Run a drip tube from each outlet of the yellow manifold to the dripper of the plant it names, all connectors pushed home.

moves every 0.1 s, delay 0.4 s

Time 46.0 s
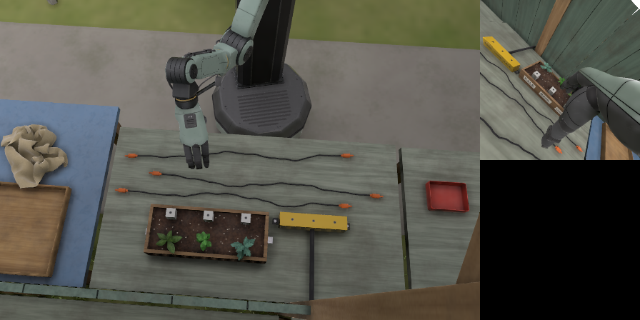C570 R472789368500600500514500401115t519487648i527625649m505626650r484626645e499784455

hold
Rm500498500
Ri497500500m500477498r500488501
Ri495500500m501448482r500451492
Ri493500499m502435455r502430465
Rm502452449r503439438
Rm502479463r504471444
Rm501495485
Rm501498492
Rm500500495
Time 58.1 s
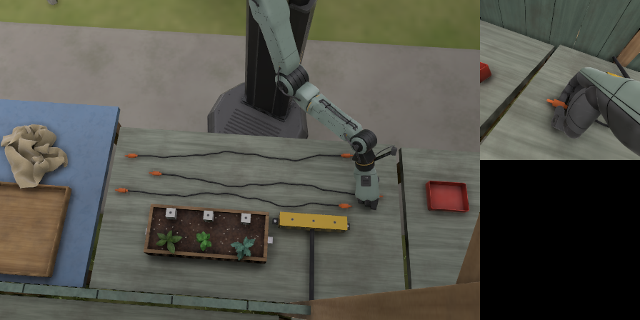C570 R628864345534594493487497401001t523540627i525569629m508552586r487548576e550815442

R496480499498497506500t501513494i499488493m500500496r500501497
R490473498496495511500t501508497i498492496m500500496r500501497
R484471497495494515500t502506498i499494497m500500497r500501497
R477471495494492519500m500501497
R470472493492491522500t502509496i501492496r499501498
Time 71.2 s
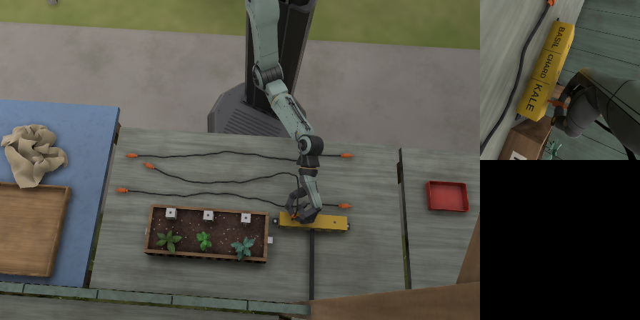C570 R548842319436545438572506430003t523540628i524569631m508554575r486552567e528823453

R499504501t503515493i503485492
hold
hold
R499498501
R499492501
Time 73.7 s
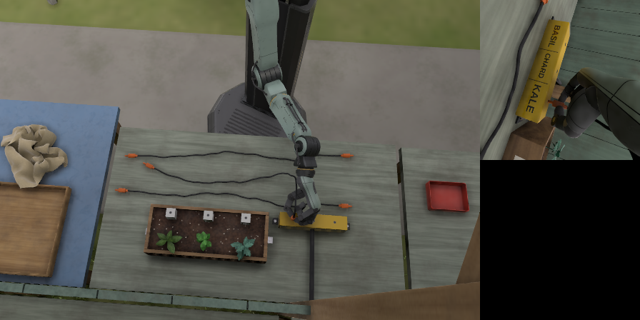C570 R547843318439549438572501430002t523540628i524569631m508554575r486552567e528823453

Rt502510495i502490494
Rt502512494i502488493
Rt502513494i503487493
R499501500t503517492i504483490
R499503500t503525486i505476484
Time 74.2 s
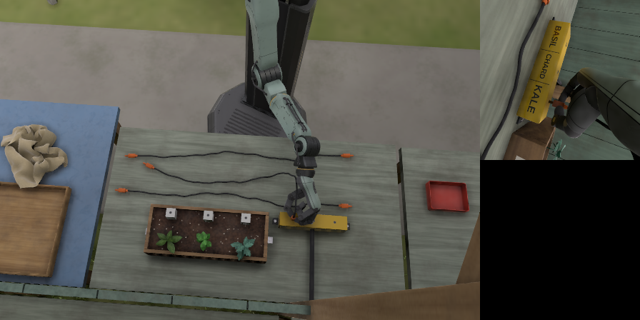C570 R547843319439549437572501430002t523540628i524569631m508554576r486552567e528823453

R498505501t504526485i505475482
hold
hold
R498508501t504526485
R497511501
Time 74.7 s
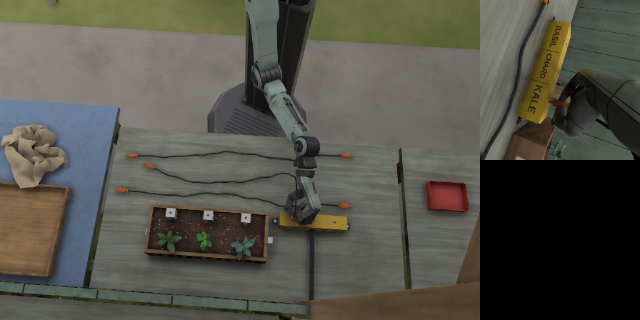C570 R547843319439548437572500430001t523541628i524569631m508554576r486552568e527823453

R497512501
R497513502
R496516502
R495518502502500501500
R495518502
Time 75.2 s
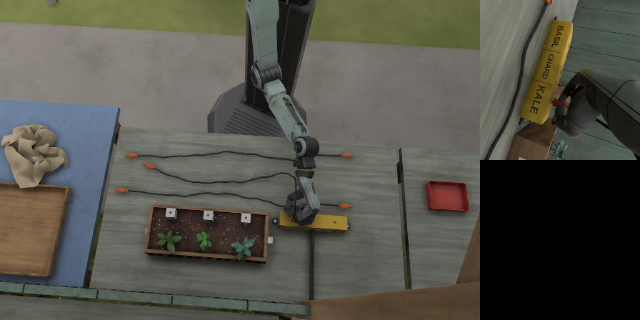C570 R547845319439548437572500430001t522542628i524569631m508554576r486552568e527823453

R495519502
hold
R496519501
hold
hold
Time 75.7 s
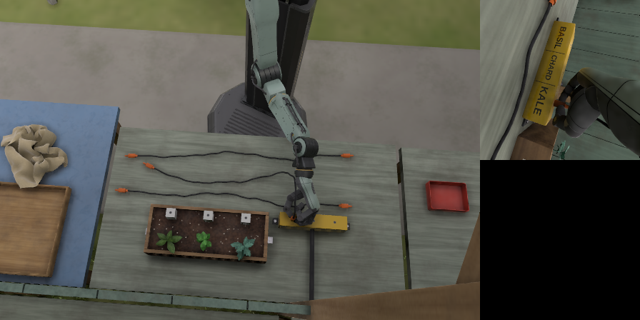C570 R547846319440548436572499431000t521542627i524570631m508554576r486552568e527823454

R498509500t505519490i505479488
R500501500t502507497i502492496
R500500500t500499500i500499500
Ri500501500
R499501500
Rt500500499i500501500
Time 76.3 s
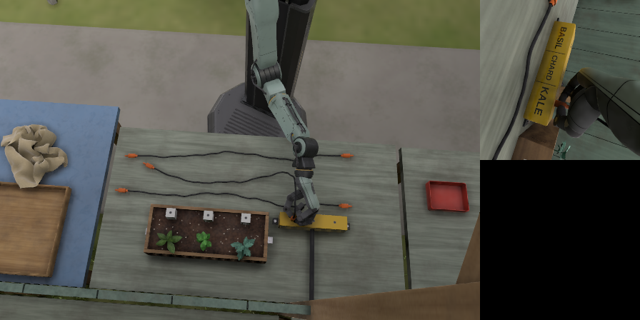C570 R547847319439549437572500430001t520542627i524570631m508554576r486552568e527823453

Rt500497499i500502499
Rt500492501i499508499m500499504r500499503
Rt502491502i499508499m500498508r500499506
Rt502496502i499505500m500498509r500499506
R501499501t502501500i500501500m500499508r500499507
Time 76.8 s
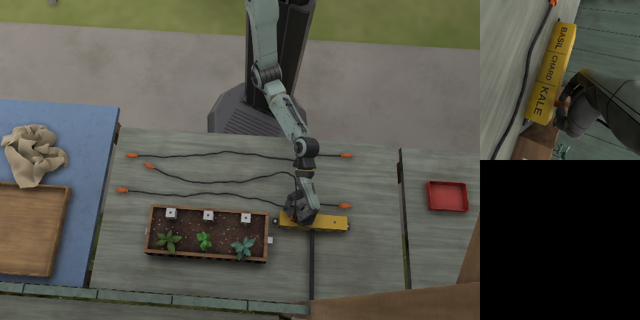C570 R547847319439549438572501430004t520540627i524572631m508554576r486552568e527823453

R508498508501502498500i500499500m500500506r500499505
R516496515502505495500t500501500r501498505
R524494522504509492500i500499500
R530492526506512488500
R537488528507515485500m500500501
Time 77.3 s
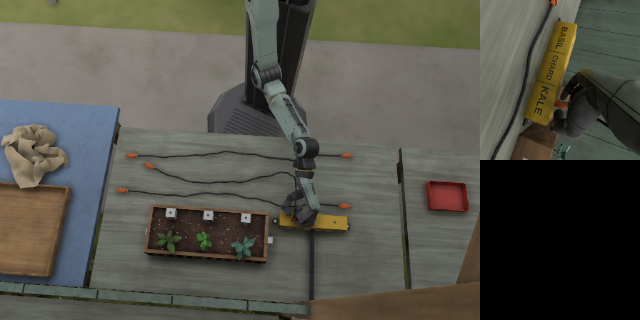C570 R548847319439549438572501430013t522534629i523579630m508552586r486550576e528823454

R543487529508518483500
R550489524509519482500
R554494516509519482500
R554504504509519482500
R549515493509518483500
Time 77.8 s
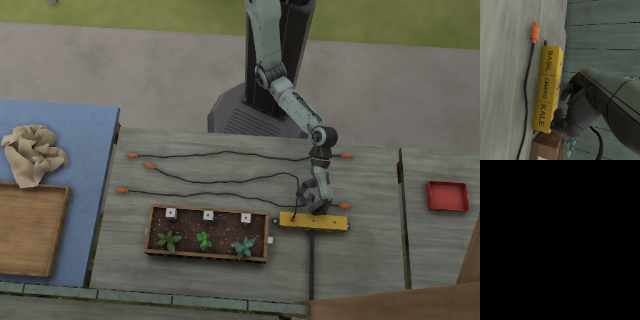C570 R564843334440567456555495417012t522534629i523578630m508552589r487548579e535822452

R535524487508516485500
R522528487506513487500
R511527492503508491500
R504521496502504494500
R501512498
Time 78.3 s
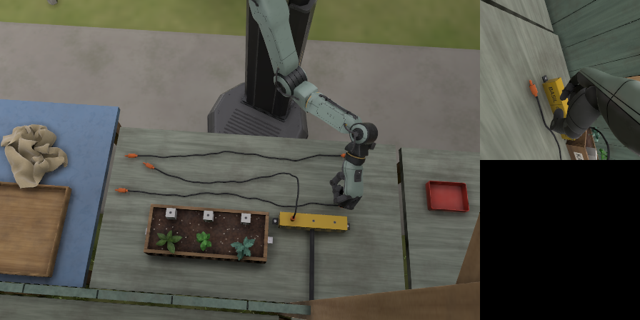C570 R592846338456589488521497402012t522534629i523578630m508552590r487548579e553811437

hold
R499501500
hold
hold
hold
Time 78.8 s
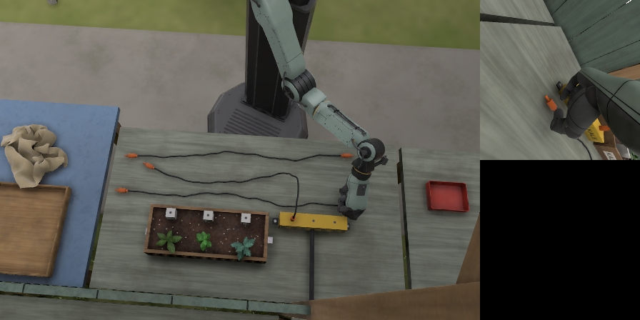C570 R597857336466594497509501400012t522534629i523578630m508552590r487548579e554809433

R500505501
R499510501
R499511501m500501500
R500509500
R500507501
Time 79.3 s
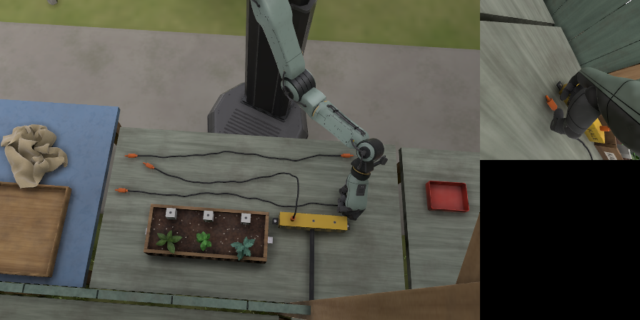C570 R596858335466594497510500400012t522534629i523578630m508552590r487548579e554809433

R500505503
R501502509
R501500515
R501500519
R502500518
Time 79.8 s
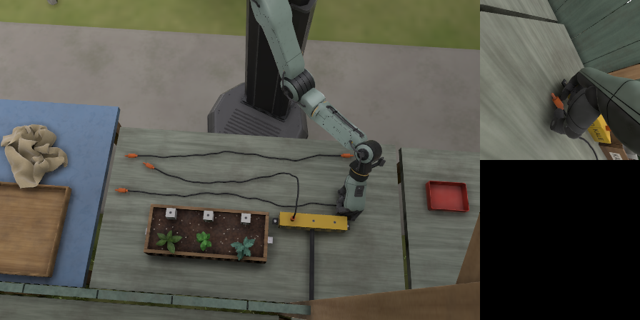C570 R596863336466594497510500400012t522534629i523578630m508553589r487548579e554810434

R501500511
hold
R500500500500500500500
hold
hold
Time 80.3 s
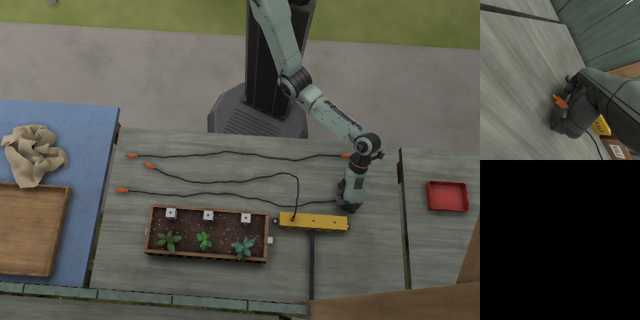C570 R597863344466594497510500400012t522534629i523578630m508553589r487548579e552813440

R500496500500501496500
R499492499500502492500
R498489498499503488500
R497489499499504484500
R497487501500505481500
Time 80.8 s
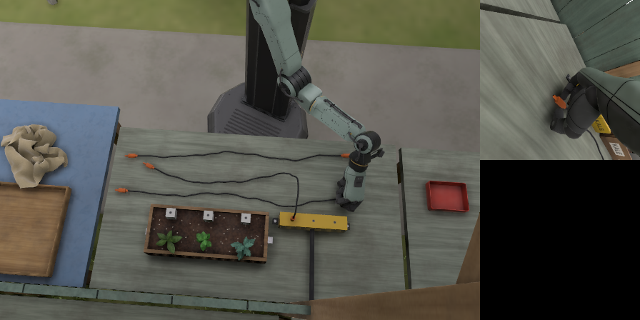C570 R597863345467594497510500400012t522534629i523578630m508553589r487548579e551813440

R495486502500505479500
R495485504499505478500
R495489506499505479500
R495497505499504481500
R496505503500504484500
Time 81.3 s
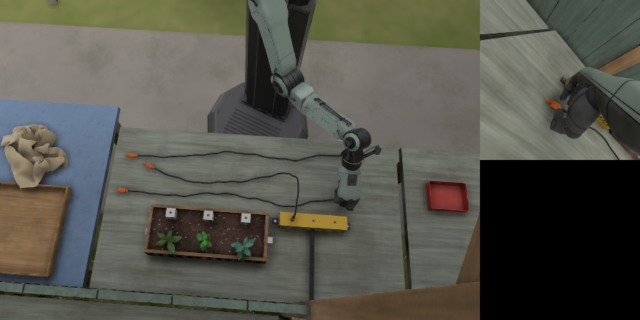C570 R597857344494600497502497400012t522534629i523578630m508553589r487548579e543817444

R498509501500503488500
R498509499500502492500
R499505499500501496500
hold
hold
